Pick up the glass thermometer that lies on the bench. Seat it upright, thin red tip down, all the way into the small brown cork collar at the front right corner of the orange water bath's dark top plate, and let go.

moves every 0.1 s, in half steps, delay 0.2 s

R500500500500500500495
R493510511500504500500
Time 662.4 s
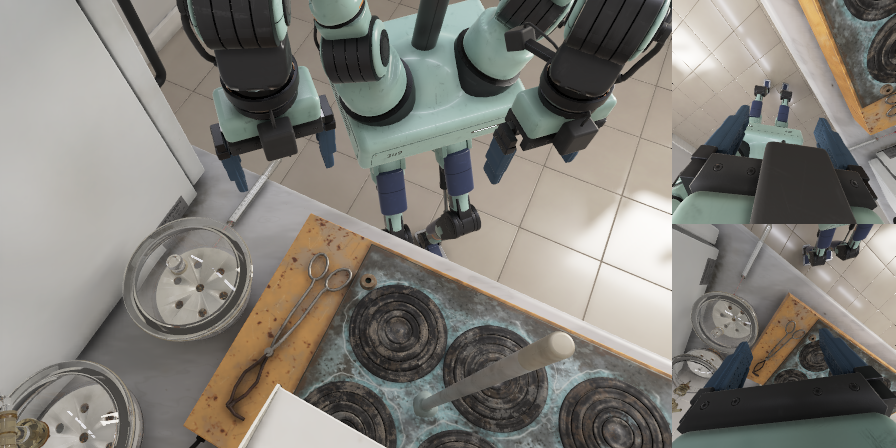C564 R481618328500600500595500530094e482576401 L559634338500600500405500470094e594580404

R482526529500510500490
R466550552500518500500
R451570573500526500495
R444584584500532500500
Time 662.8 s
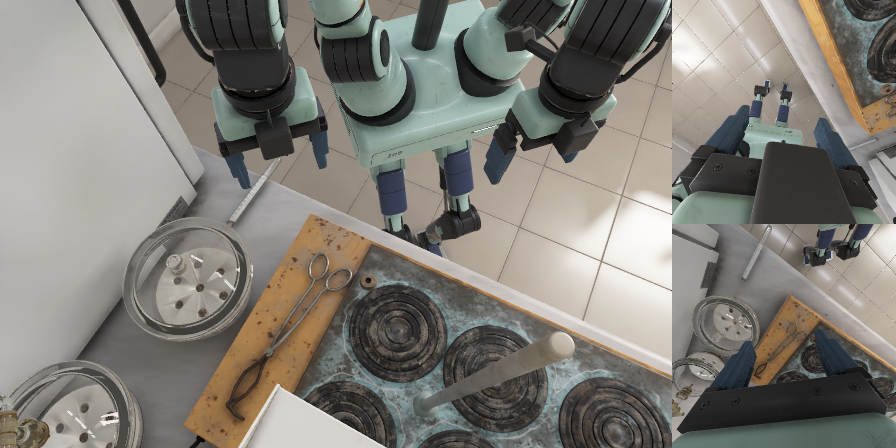C564 R478622331500600500597500526083e483575405 L559634338500600500405500470094e594580404

R441594589500536500495
R443598586500540500500
R445602586500542500495
R447606581500544500500
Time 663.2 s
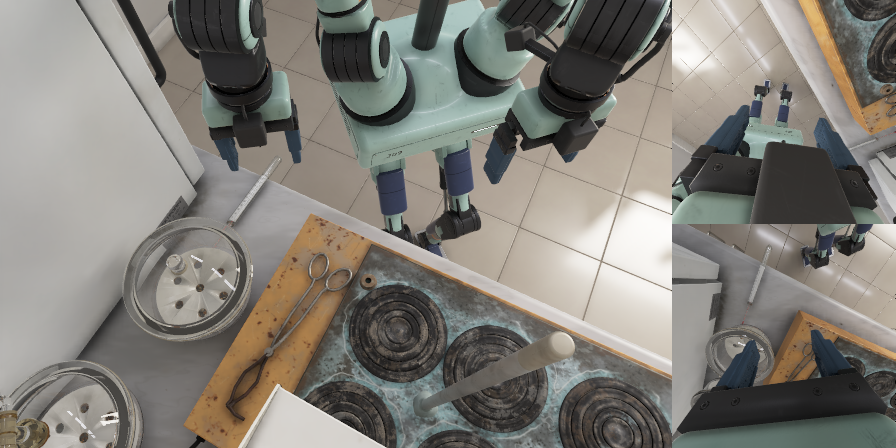C564 R469636345500600500600500507073e485574418 L559634338500600500405500470094e594580404

R450612576500546500494
R454614568500548500500
R460616560502548499495
R467616550502550499500
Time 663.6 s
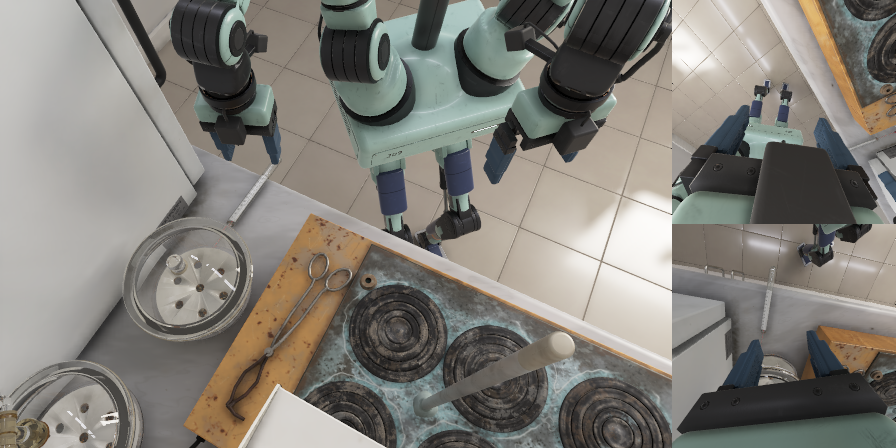C564 R461654357500600500598500481062e489575424 L559634338500600500405500470094e594580404

R475616541500550500495
R482606529501542502500
R489588518501526502500
R496562507501512502500
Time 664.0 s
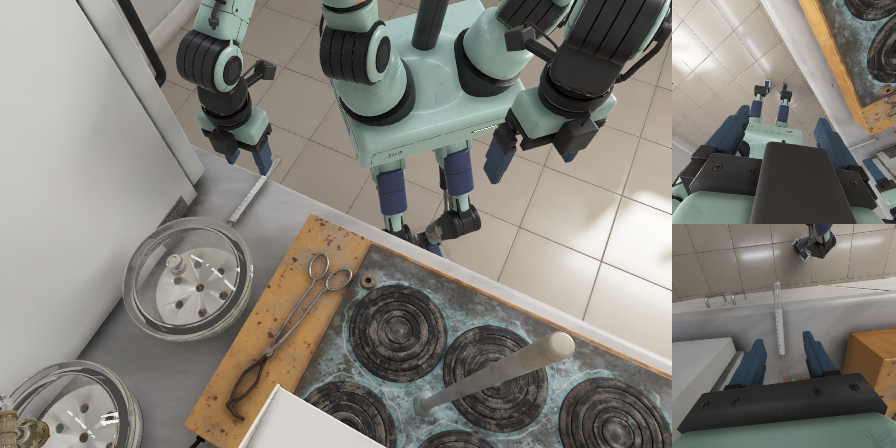C564 R456673364501600500589499455052e488574419 L559634338500600500405500470094e594580404

R499534502
hold
hold
hold
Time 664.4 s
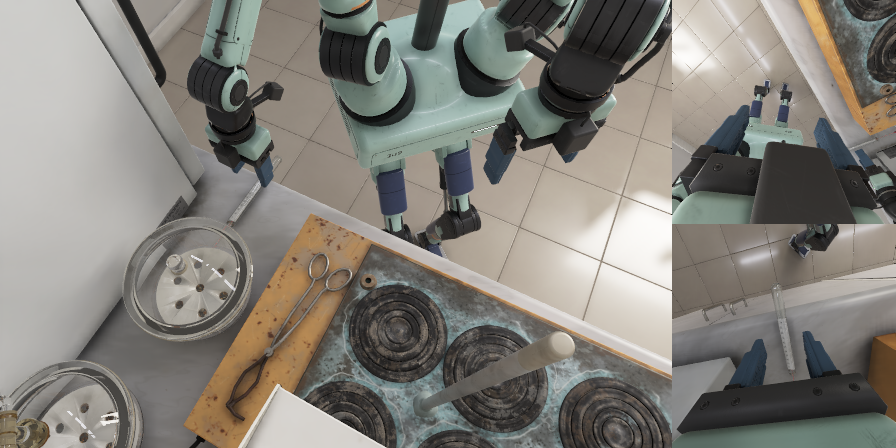C564 R455681365500600500587500451052e486574414 L559634338500600500405500470094e594580404

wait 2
R503518503
R504536507500502500500
R505556509
R504560507500502500487
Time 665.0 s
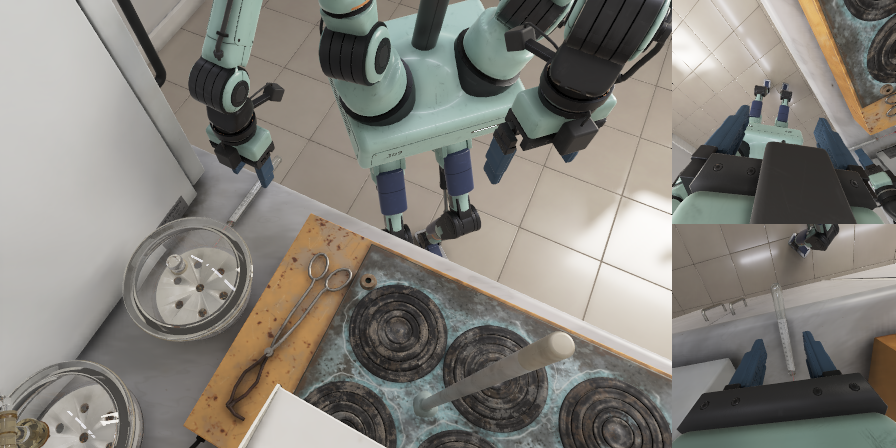C564 R456683366500600500587500451052e486574413 L559634338500600500405500470094e594580404

R503550503
R501536502
hold
R500508500
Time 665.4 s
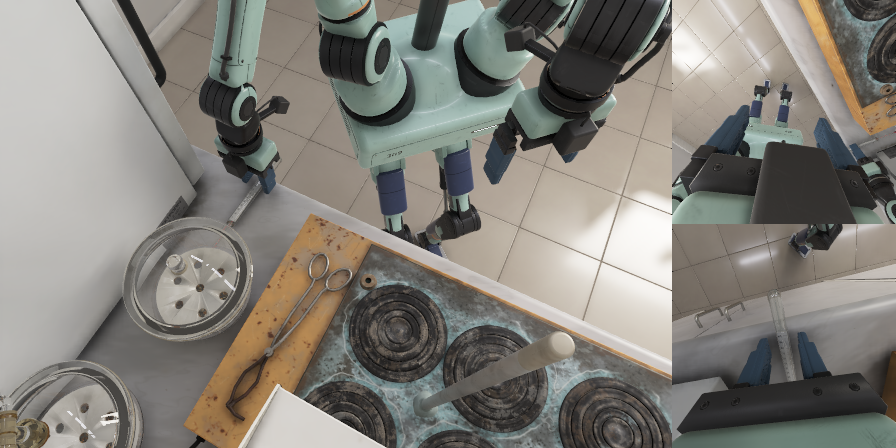C564 R456691367500600500586500450039e483575407 L559634338500600500405500470094e594580404

hold
hold
R500500500500500500461
hold
hold
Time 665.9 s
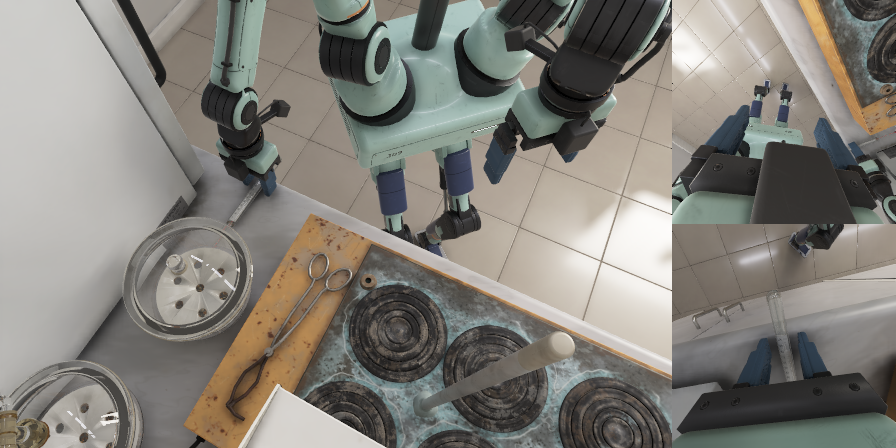C564 R456692367500600500587500450039e482575406 L559634338500600500405500470094e594580404

hold
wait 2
R517488514501504496500 L494500500499496502500
R533474526503508489500 L487502498498492507500
R555448531506516477500 L478502496497486511500
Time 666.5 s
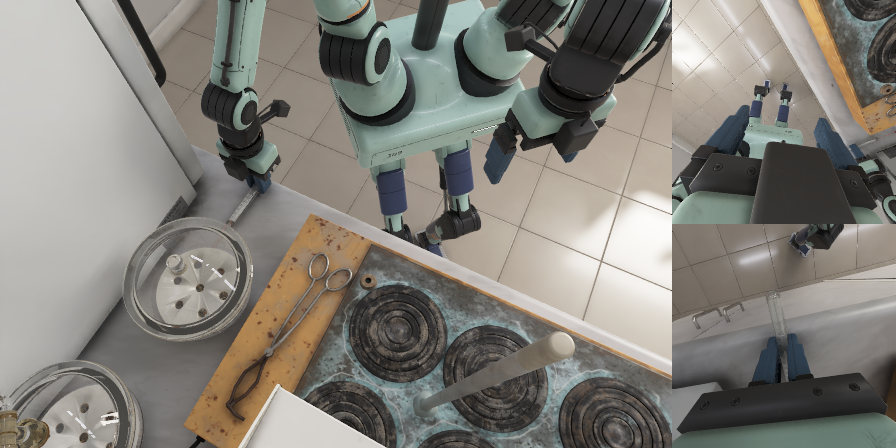C564 R456692367500600500586500450015e482575406 L559634338500600500405500470094e594580404

R569426529507522469500 L472504496496484514500
R579408518509528462500 L467504495496482516500
R582396508511530459500 L467504493496480516500
R581388498510530457500 L467504493497480518500
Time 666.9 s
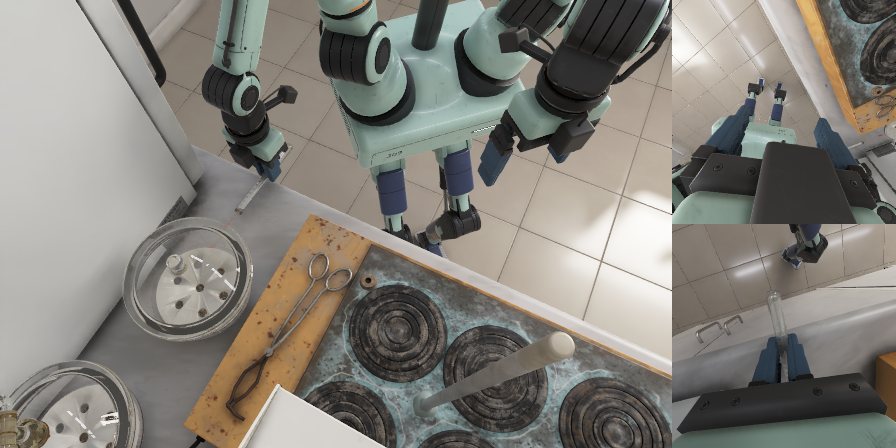C564 R464684371512599502581492442015e487574417 L555634337494600498407494463094e594580404

R579382491510530457500e524502539 L467504493497480518500
R576378481510530457500 L467504493495480518500
R573376473512530457500 L467502493495480518500
R571376464512530457500 L467502493495480516500
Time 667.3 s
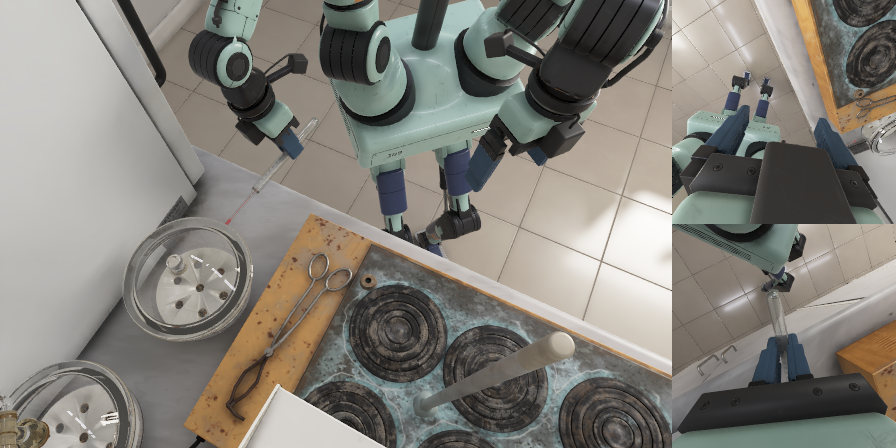C564 R477666371534594504567479429015e491574425 L550635336485599495413485453094e595580405

R569376458510530457500 L466502492496480516500
R564378449510530457500 L467504493496480516500
R562380443510530457500 L467504493497480518500
R558386436510530457500 L467502493495480518500
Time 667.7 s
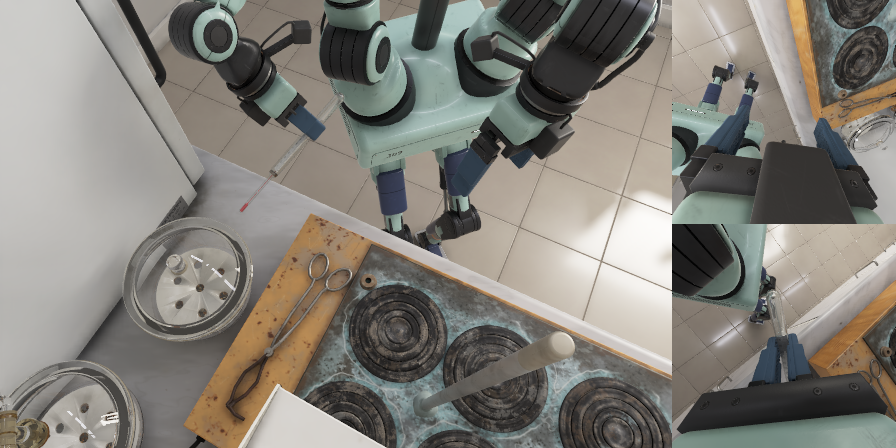C564 R489647366555583501548470417015e492574426 L544635335477597490421476444094e595580406

R554390431510530457500 L466502492495480518500
R549396427510532457500 L466502492496480516500
R545402421510532457500 L468504491496480516500
R540412419510532457500 L469502493496480516500
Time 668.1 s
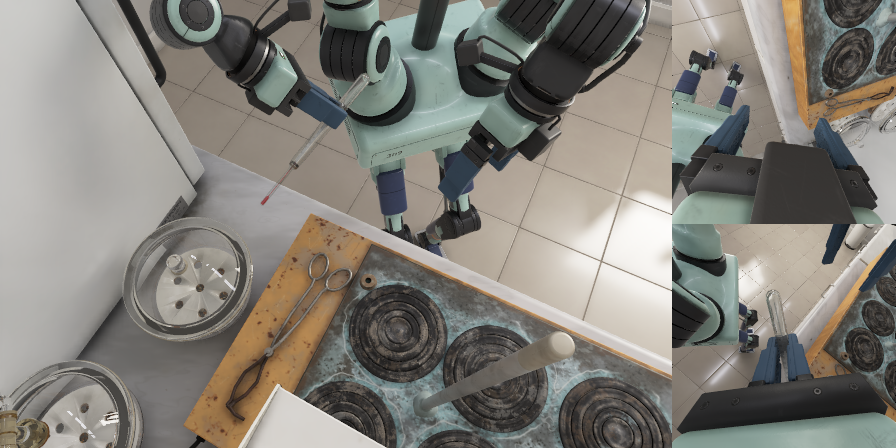C564 R499626354574567494523466409015e490574423 L538636334468594484431466436094e595579407

R535420416510530457500 L469502493495480518500
R530430413510530457500 L469502493495480518500
R526438413510530457500 L469502493495480518500
R519448413510532457500 L467502493496480516500
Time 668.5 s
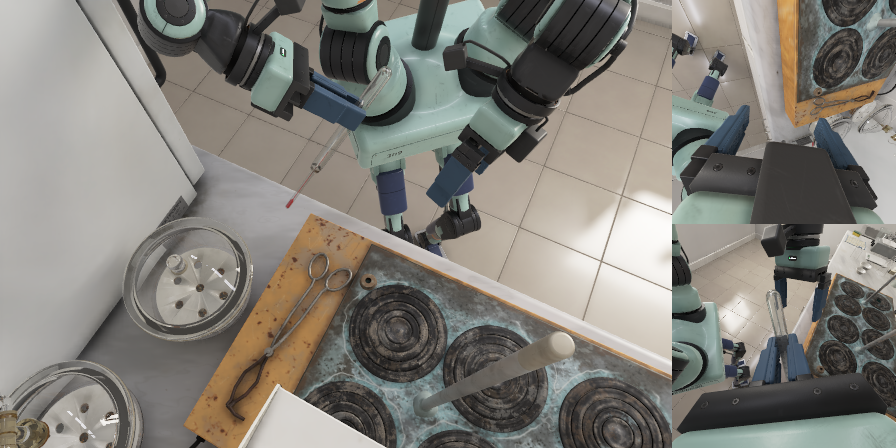C564 R504614343585551485502469405015e488574417 L534636333463590479441460430094e596579408

R516458414510532457500 L466502492496480516500
R510470417510532457500 L468502491496480516500
R505480419511530459500 L468502491497480518500
R498490423509530460500 L469502493495482518500
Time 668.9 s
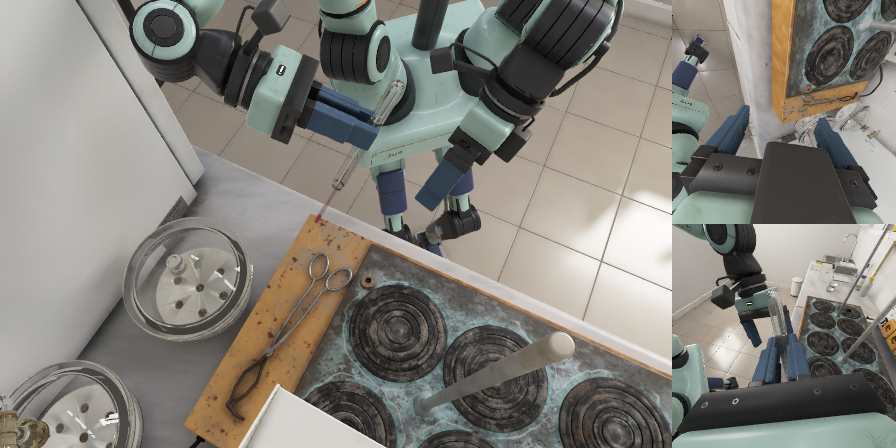C564 R508606329591531472479477405015e485574411 L528637331457586473453453425094e595578409

R491500428509532460500 L470502492495482516500
R482510434511532459500 L475502493496484514500
R480520441511530461500 L482500495497486511500
R492532452508522470500 L487500498
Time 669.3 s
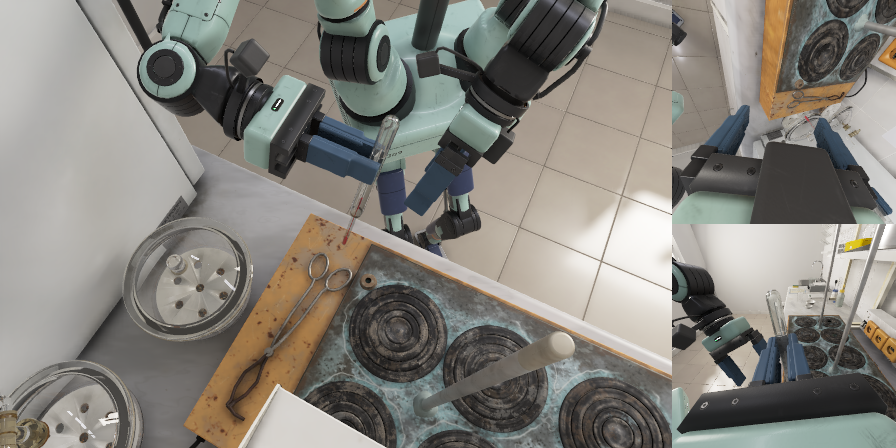C564 R508604316590512458459489409015e483575406 L523637330452581466466447422094e595578410

R506540465
R513532479
hold
hold
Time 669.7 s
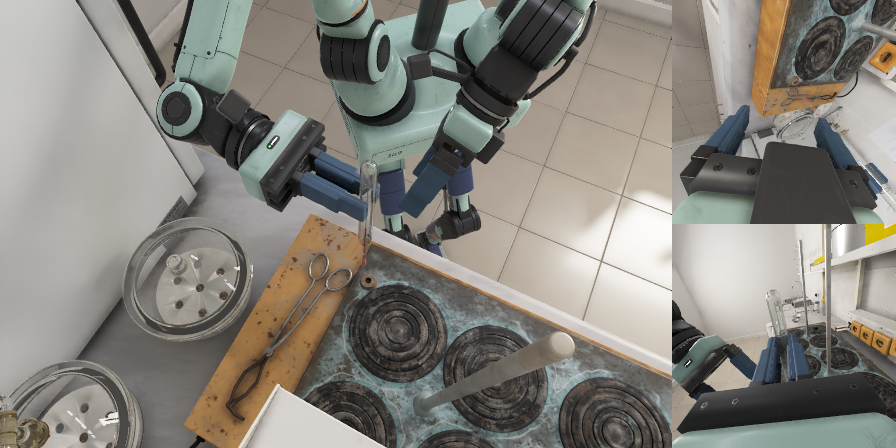C564 R506609309585500448448500415015e481576401 L521637329451579463472446421094e595578410

hold
hold
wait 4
R500506500 L509504481504496505500
R499512502 L518508457506492513500
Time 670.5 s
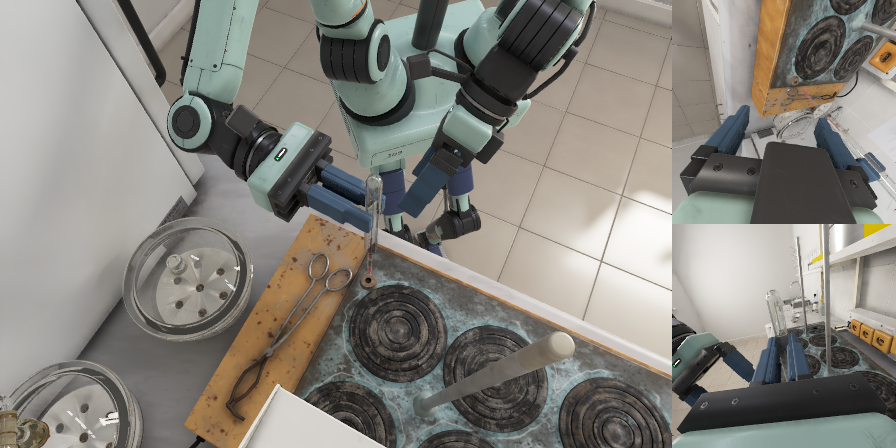C564 R507610308585500448448500415015e481576401 L521637329451579463472446421094e595578410

R499520502 L530514428511486522500
R500522500 L537518409513482528500
R500520500 L543518399514480531500
R500514500 L543520395514480533500
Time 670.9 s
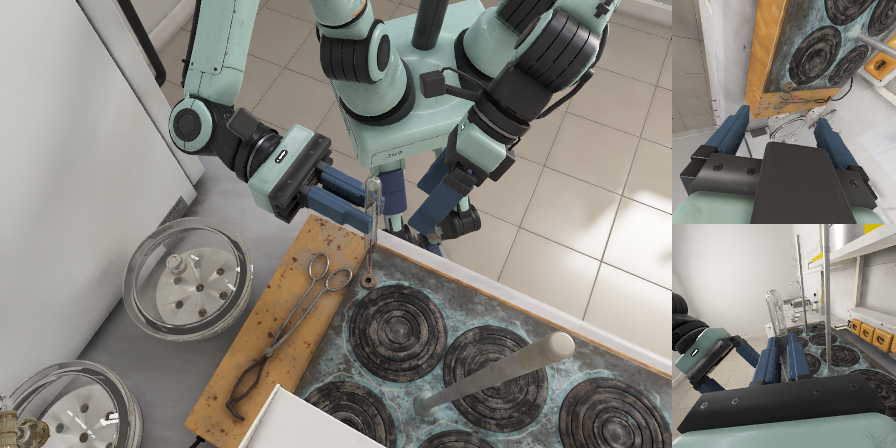C564 R507613308585500448448500415015e480576400 L525639320446576464482447417094e595580404

R500508500 L543518393515480535500
R500504500 L543518395514480533500
L538516411511482528500
L530512432509486522500
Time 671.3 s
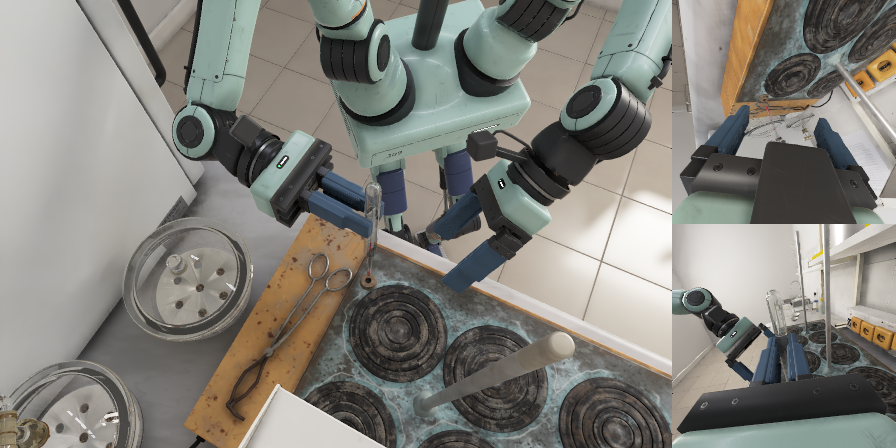C564 R507615308585500448448500415015e480577399 L532642303437568463501453412094e598587393

L517508461
hold
L501500496501498502500
L501500498
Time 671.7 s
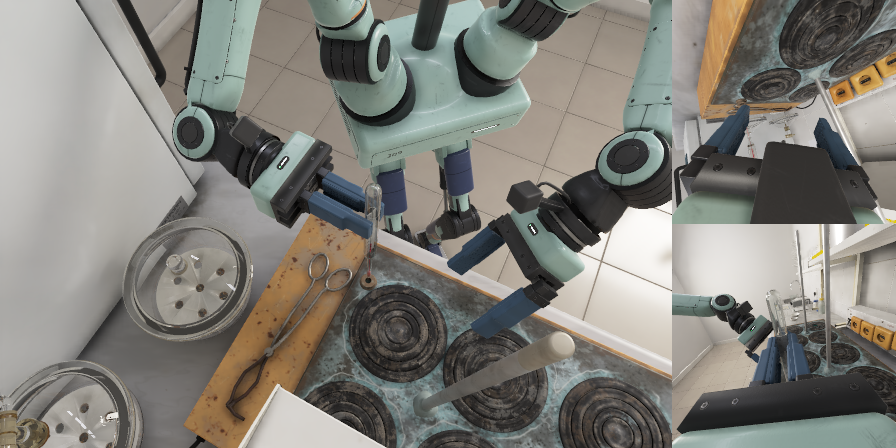C564 R507615308585500448448500415015e480577399 L536643295433563462511457410094e599592387

hold
hold
L500500500
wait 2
R499506498
R499512496
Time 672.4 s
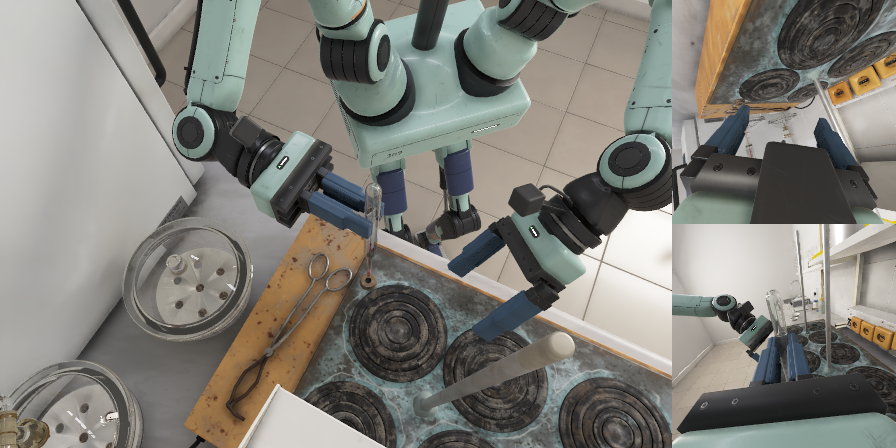C564 R507615308585500448448500415015e480577399 L536643295433563461511457410094e599592387

R499516496
R499516498
R499514498
R500512500
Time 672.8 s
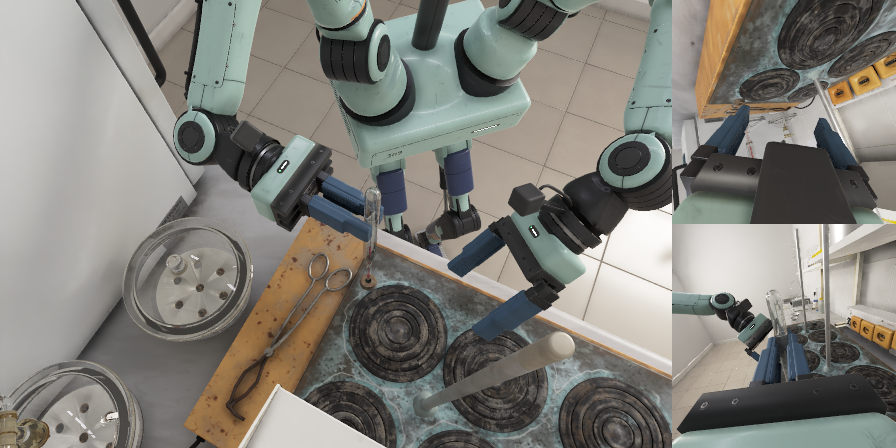C564 R507617308585500448448500415015e480577398 L536643295433563461511457410094e599592387

R500510500
R500510500
R500510500
R500508500
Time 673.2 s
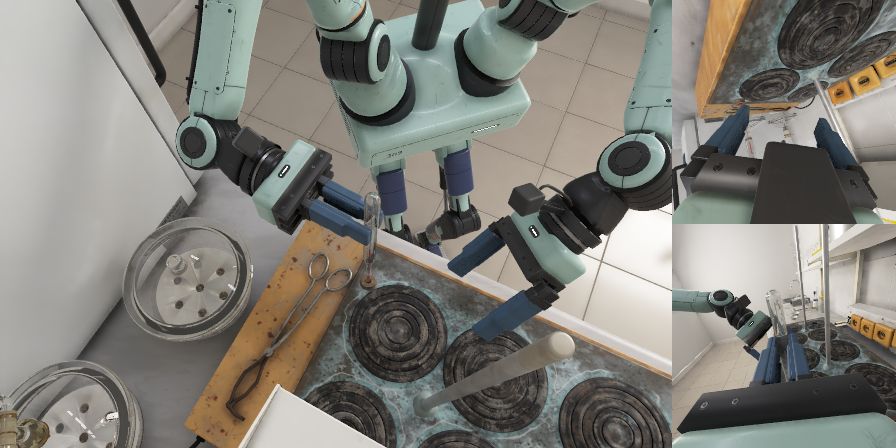C564 R507619308585500448448500415015e479577397 L536643295433563461511457410094e599592387

R500506500
hold
hold
hold
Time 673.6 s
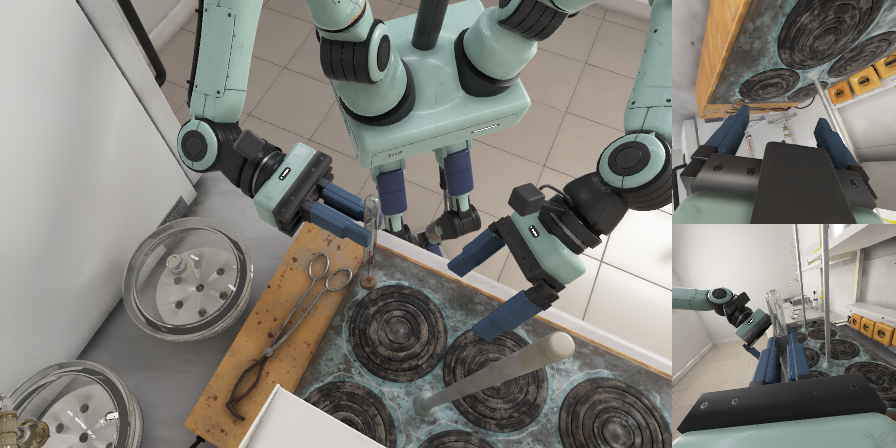C564 R507620308585500448448500415015e479577396 L536643295433563461511457410094e599592387

R500516500
R500532500
R500554500
R500566500
R500570500
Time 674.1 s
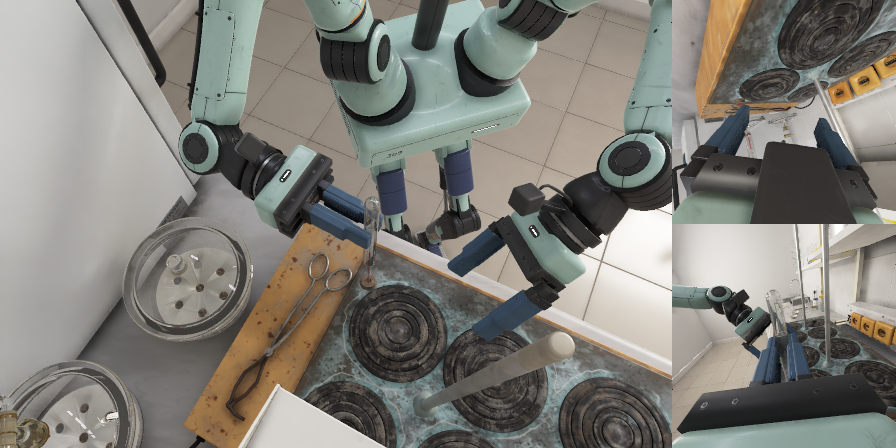C564 R507623308585500448448500415015e478578394 L536643295433563461511457410094e599592387

R500568500
R500556500
R500542500
R502528499
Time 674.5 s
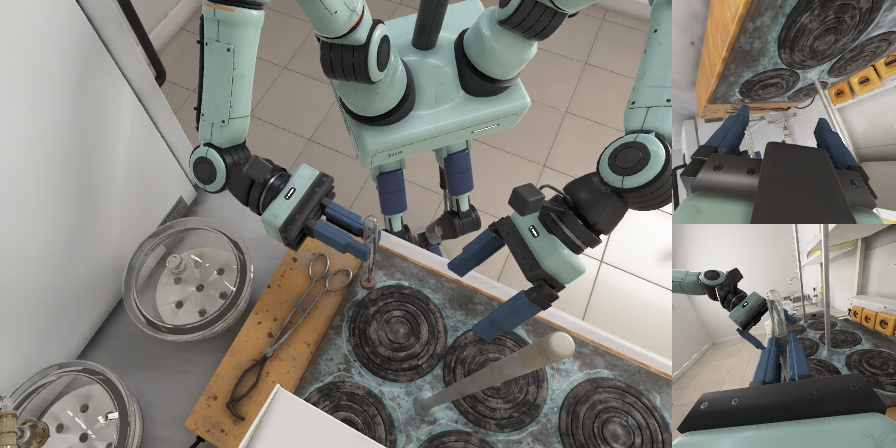C564 R507634308585500448448500415015e476581387 L536643295433563461511457410094e599592387

R502518501
hold
R500506500
hold
